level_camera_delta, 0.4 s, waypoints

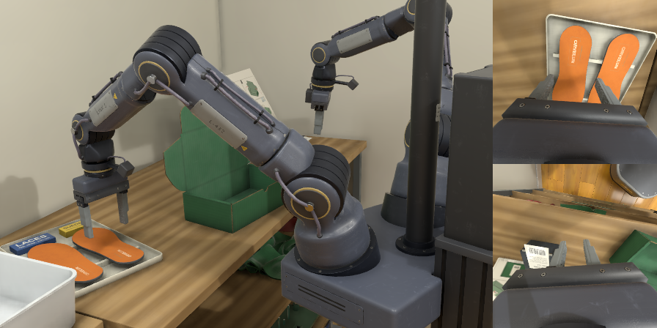R 195 427 1671, -9 99 9, -22 7 -97, 33. L -329 499 1172, 0 100 1, -66 1 -75, 82. Base. Camera 578, -1 30 95, 100 4 0

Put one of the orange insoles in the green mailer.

R500500500 L502555505499500500500 B500500500
